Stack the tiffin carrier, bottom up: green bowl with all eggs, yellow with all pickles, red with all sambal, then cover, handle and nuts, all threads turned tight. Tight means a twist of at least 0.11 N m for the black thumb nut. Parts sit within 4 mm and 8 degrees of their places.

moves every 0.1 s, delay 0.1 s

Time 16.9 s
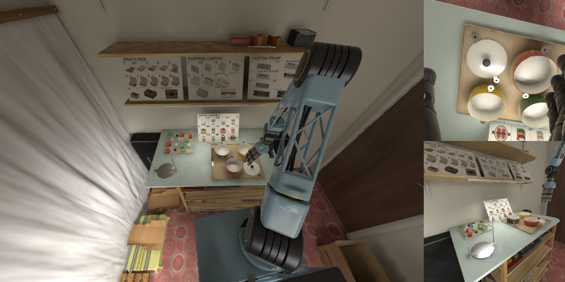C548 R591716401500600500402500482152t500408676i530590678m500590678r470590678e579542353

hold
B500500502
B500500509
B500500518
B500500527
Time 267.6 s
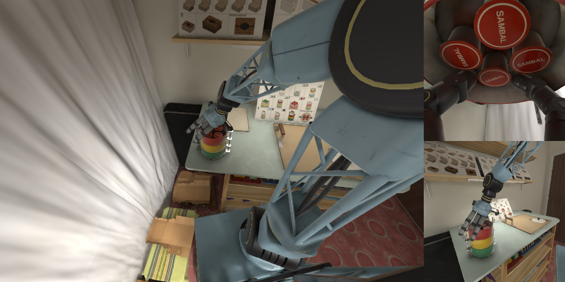C548 R500633395470589535424500435047t500464676i530620660m500533678r470620660e545506280

R498478497499500499500
R494473490496500497500i500502499r500501499
R489468482493500494500r500503498
R485464475490500492500i500502499r500504497
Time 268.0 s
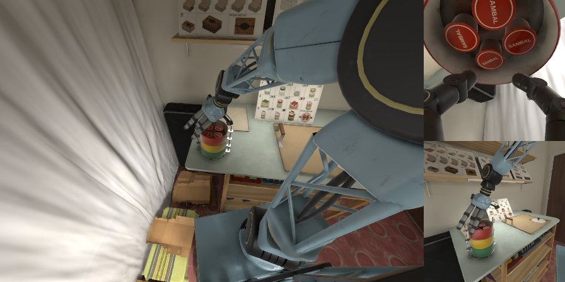C548 R499623392473591532424500435048t500464676i530622659m500535678r470621660e543505273

R489461476488500490500t500499500i500502499
R501459483486500488500i500502499
R515468494485500488500i500501499
R527484505485500488500
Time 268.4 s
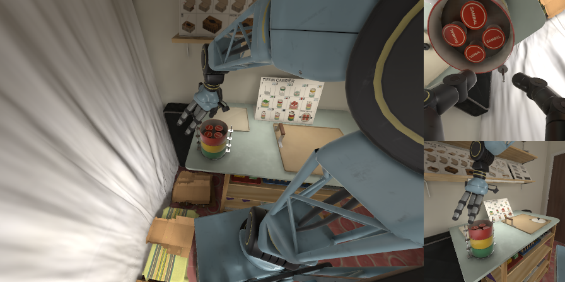C548 R497607384486598516425501434049t500463676i530625657m500535678r470624657e541505267

R529498509487500490500i500501499
R522505509491501492500i500504496
R513505505495501495500
R505503501497500497500i500503497
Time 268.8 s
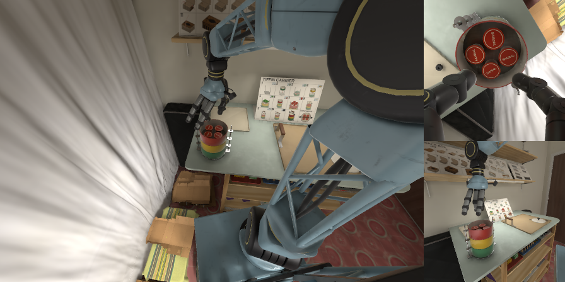C548 R507606386499600502424500435049t500463676i530623659m500535678r470624657e544506279

Ri500503497
R500500500
hold
R504500500500501500500i500502498
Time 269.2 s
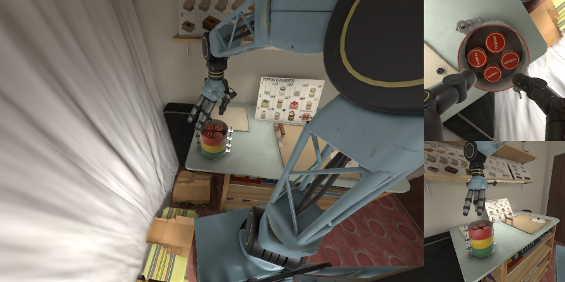C548 R508606386500600500424500435049t500463676i530622659m500535678r470624657e545506281

R510499499500503500500t500504500m500494499r500499501
R522499498500507500500t500501500m500499500r500501499
R535500497500511500500t500502500m500496500r500501500
R547501496500514500500t500508498i500500499m500489497r500495504
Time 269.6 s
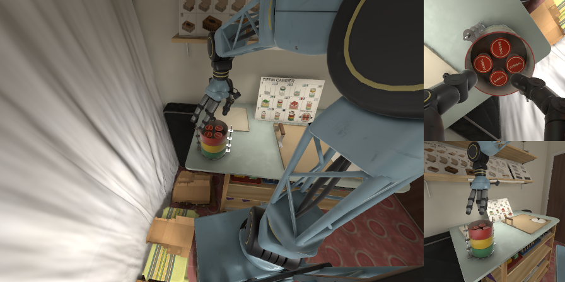C548 R514606386500600500420500440044t500465676i530621660m500532678r470624657e545506280

R554502496500516500500t500501500i500505496m500500501r500500499
R556503496500517500500i500503497m500503501r500501499
R556504496500517500500t500497501i500503497r500503497
R556505495500517499500i500505496r500503497
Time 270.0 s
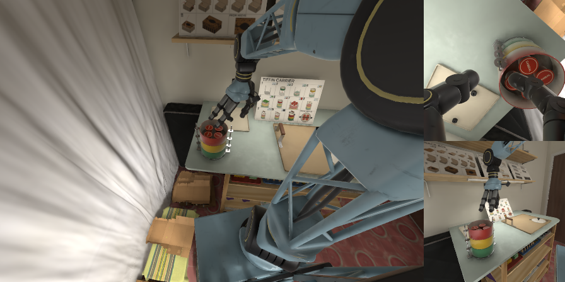C548 R536607384499600500408499460041t500467675i530620661m500531678r470620661e544505274

R557505495500517499500i500503497r500505496
R557506495500517499500r500503497
R557506496500517499500i500505496
R556508496500517499500i500505496r500505496
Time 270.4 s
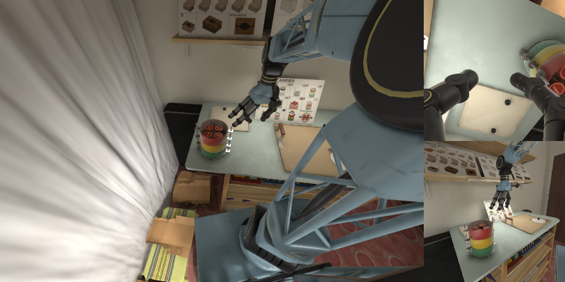C548 R559610382499600500401499483043t500466676i530619662m500532678r470620662e545505272

R555509496500517499500r500505496
R555511495500516499500i500503497
R555512495500516499500r500504496
R555515495500516499500
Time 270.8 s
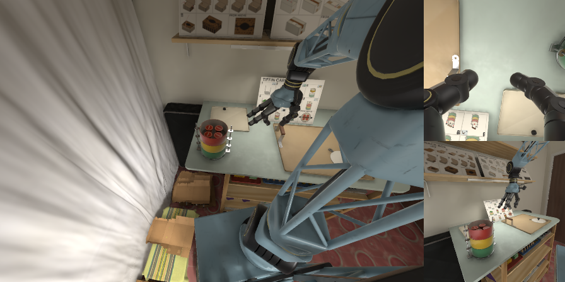C548 R582614380499600500400499508043t500466676i530623658m500532678r470623659e549505276

R554517495500515499500i500501499
R553519495500515499500
R553519495500514499500
R552520495500514499500e525504517
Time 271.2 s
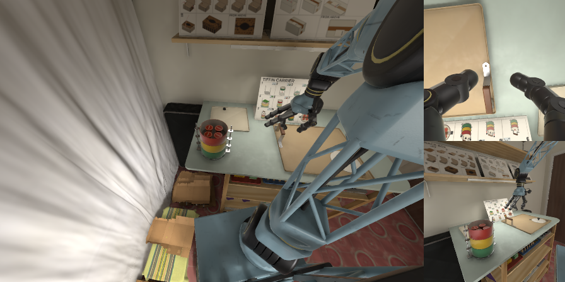C548 R605621378499600500404499530043t500466676i530624657m500532678r470624657e555506283

R552521494500514499500
R557522493500515499500
R559521493500514499500
R553517494500512499500
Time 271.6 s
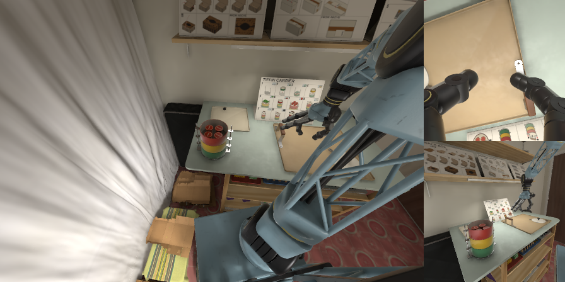C548 R627629375499600500412500548043t500466676i530624657m500532678r470625657e566508290

R552514493501513499500
R554514494501513499500
R556514493500513499500
R554513493500513499500
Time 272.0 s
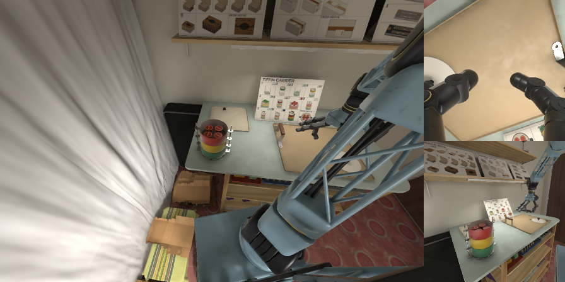C548 R649636373499600500423500563043t500466676i530624657m500532678r470625657e578512297

R554514493500513499500
R554515493500513499500
R554516493500512499500
R553519493500512499500
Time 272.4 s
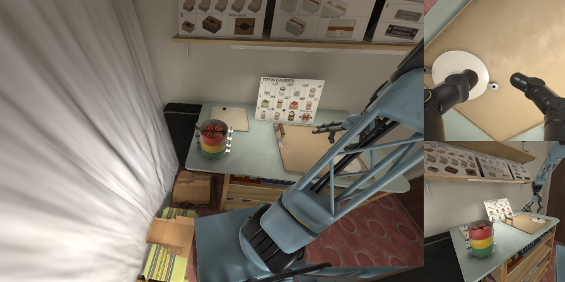C548 R672642370499600499436500577043t500466676i530624657m500532678r470625657e591518304

R551522493501512499500
R546527494501511499500
R537530495500509499500e531522509
R525529497500506499500e524518507
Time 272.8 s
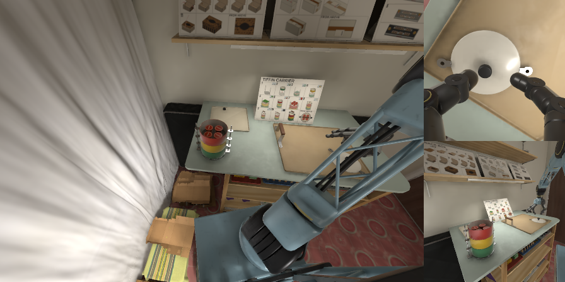C548 R694653367499600499451500587043t500466676i530624657m500532678r470625657e609529311

R512523499
R503513500
hold
R500501500
